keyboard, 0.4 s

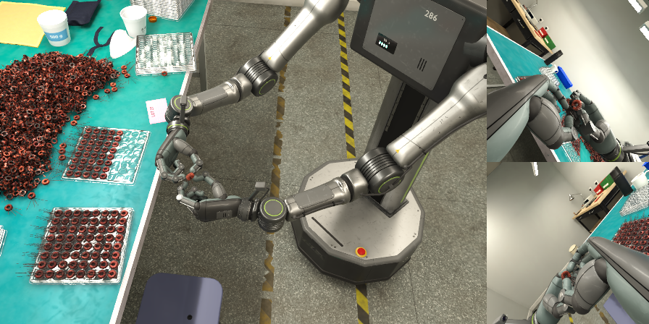R -121 893 688, 63 14 -77, -77 0 -63, 8, tips 20 36 128, 22 71 130, 7 53 77, -12 50 68, -26 49 62. L -129 919 703, -65 -5 76, 76 0 65, 7, tips 21 -37 128, 21 -72 130, 7 -52 88, -12 -48 79, -26 -47 71. Camera 1875, 2 77 64, 100 -2 0

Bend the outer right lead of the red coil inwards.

R> x8 thumb 1 0 1 L> a1 f1 w1 x1 thumb 0 3 -1 index 0 1 -1 middle 0 0 -4 ring 0 0 -4 little 1 0 -3
